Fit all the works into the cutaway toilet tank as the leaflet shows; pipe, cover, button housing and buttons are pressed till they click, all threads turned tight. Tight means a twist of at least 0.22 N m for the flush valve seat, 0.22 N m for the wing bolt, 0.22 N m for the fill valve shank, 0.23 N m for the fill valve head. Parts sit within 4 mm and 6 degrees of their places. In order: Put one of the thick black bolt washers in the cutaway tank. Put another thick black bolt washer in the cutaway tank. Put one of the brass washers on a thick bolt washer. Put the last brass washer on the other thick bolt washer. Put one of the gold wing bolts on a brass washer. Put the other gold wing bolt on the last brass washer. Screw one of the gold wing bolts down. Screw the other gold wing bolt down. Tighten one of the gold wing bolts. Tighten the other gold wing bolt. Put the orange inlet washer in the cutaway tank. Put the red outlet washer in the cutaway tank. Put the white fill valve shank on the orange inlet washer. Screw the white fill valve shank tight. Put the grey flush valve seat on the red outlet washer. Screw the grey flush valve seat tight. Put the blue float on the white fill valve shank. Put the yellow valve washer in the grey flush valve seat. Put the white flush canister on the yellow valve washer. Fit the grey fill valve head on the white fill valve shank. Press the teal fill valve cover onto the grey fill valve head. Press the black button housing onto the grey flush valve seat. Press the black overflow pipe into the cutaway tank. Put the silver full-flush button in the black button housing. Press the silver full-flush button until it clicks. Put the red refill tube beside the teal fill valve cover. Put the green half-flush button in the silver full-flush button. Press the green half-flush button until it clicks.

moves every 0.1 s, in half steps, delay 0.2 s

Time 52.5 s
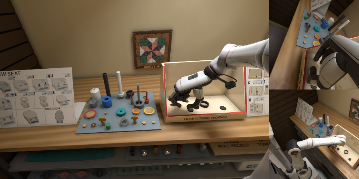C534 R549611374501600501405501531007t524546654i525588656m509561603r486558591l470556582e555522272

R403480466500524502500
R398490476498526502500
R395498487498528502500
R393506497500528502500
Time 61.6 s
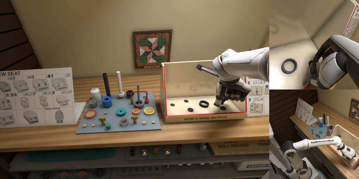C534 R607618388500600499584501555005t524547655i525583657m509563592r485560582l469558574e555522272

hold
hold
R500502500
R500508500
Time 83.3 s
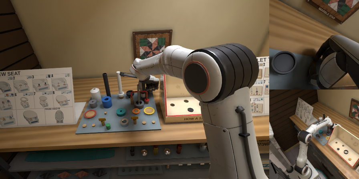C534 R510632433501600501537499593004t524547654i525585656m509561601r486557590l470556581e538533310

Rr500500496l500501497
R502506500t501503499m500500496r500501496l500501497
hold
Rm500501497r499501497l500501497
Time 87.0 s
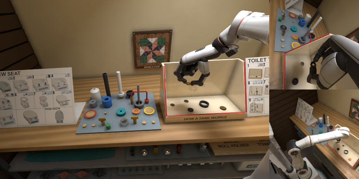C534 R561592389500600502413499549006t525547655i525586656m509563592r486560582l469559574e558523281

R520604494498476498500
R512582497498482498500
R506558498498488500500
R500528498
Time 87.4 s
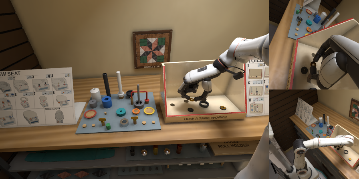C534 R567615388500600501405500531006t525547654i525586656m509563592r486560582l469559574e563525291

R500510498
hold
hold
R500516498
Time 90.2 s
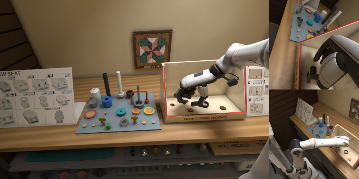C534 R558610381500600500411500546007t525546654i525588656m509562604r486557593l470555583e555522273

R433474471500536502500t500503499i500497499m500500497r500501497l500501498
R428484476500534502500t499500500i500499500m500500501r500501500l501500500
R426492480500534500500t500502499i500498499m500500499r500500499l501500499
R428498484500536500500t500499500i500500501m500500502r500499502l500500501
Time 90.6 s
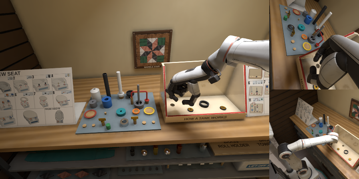C534 R543602374500600500427500568004t525548654i525586656m509562603r486558592l470556583e552524253

R431504490502534502500t500502499i500497499m500501499r500500499l500500499
R433510495502532502500t500499501i500500501m500501502r500500501l500500501
R438516497500530500500
R438520499500530500500t500499501
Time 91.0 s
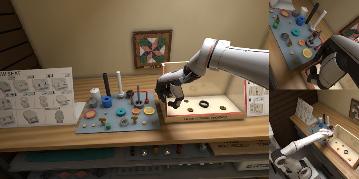C534 R528602371501600500446500584003t524549653i525585656m509562603r486557592l470556583e557527244

R440524501502528500500
R440526501502528502500
R438528501500528502500
R436530501500528502500
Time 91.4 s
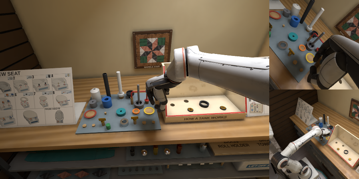C534 R515606371501600500466500594005t524548654i525586657m509562605r486557594l470556584e564526246

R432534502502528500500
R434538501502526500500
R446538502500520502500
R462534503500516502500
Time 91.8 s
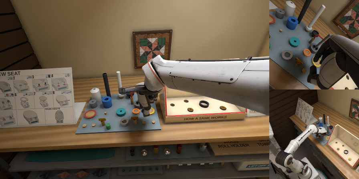C534 R500612372501600500486500599005t524548654i525586657m509562605r486557594l470556584e564524257

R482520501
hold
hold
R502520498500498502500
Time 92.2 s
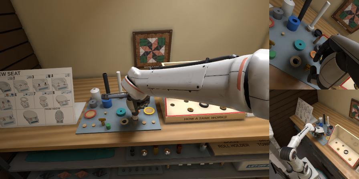C534 R493618372501600500496500600005t524548654i525586657m509562605r486557594l470556584e561523263

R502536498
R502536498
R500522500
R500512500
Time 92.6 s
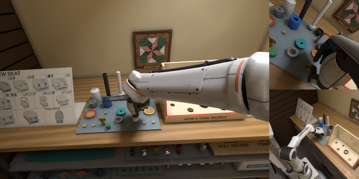C534 R493622372500600500495500600005t524548654i525586657m509562605r486557594l470556584e560523263

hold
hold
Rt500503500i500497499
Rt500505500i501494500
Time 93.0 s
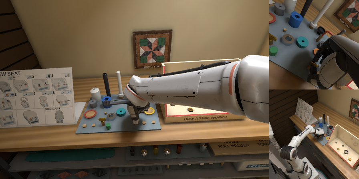C534 R493624372500600500495500600005t524548654i525586657m509562605r486557594l470556584e560523264

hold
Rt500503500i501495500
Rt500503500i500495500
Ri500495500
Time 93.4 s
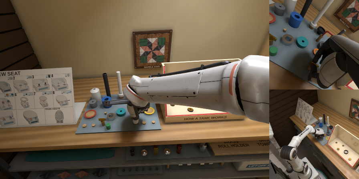C534 R493624372500600500495500600000t524552654i526580657m509562605r486557594l470556584e560523264

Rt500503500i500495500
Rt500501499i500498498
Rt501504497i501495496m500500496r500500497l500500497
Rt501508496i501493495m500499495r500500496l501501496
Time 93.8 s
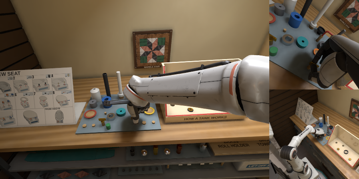C534 R493624372500600501495499600000t524554655i526577658m509562605r486557594l470556584e560523264

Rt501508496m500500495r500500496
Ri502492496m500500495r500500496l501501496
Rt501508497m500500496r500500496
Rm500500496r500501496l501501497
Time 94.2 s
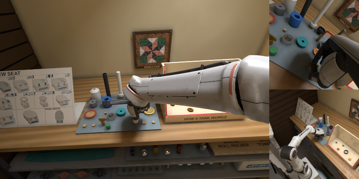C534 R493624372500600501495499600000t525555654i526576656m509562599r486557589l470557580e560523264

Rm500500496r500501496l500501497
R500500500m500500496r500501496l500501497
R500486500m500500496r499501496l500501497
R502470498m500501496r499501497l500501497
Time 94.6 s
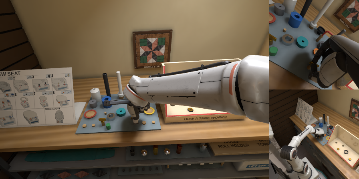C534 R493624372500600501495499600000t525555654i527576657m509562594r486558584l470558576e560523264

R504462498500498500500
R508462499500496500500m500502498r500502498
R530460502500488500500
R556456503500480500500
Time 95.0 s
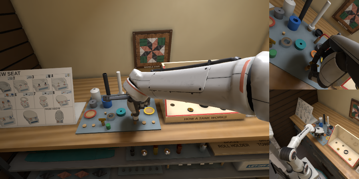C534 R494617372500600501493499600000t524556654i527576657m509564590r486559580l469559573e562523261

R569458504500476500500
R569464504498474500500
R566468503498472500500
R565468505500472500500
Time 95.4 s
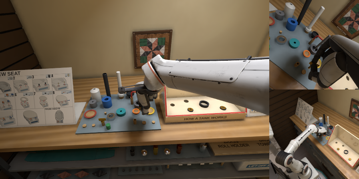C534 R507608372500600500477500597000t524556654i527576657m509564589r486560580l469559573e565525250

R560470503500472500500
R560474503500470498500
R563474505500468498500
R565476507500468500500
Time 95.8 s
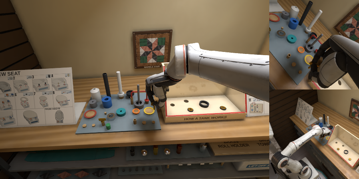C534 R521601373500600500456500590000t524556654i527576657m509564589r486560580l469559573e560526245

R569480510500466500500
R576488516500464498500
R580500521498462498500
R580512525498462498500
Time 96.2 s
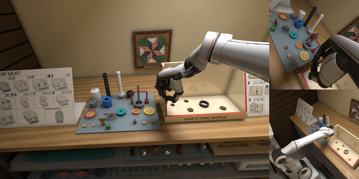C534 R535596375500600501435499576000t524556654i527576657m509564589r486560580l469559573e553525250

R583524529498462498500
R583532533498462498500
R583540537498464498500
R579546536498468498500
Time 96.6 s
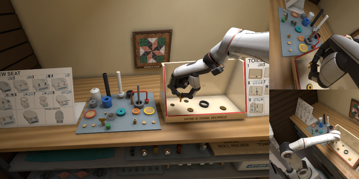C534 R553599381499600501416499555000t524556654i527576657m509564589r486560580l469559573e554522269

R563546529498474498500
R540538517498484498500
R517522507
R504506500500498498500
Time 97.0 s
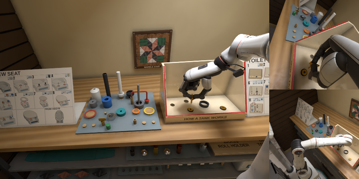C534 R566608387499600500407499538000t524556654i527576657m509564589r486560580l469559573e561524286

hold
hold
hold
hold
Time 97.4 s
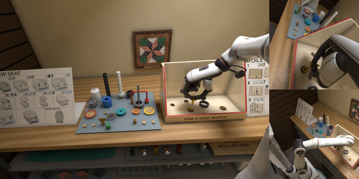C534 R567608387500600500407500537000t524556654i527576657m509564589r486560580l469559573e561524287

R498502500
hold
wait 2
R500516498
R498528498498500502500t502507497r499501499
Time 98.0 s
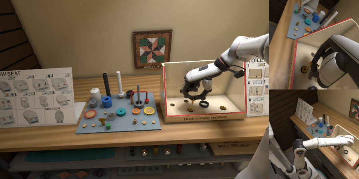C534 R567608388500600500407500537000t524556654i527576657m509564589r486560580l469559573e561524287

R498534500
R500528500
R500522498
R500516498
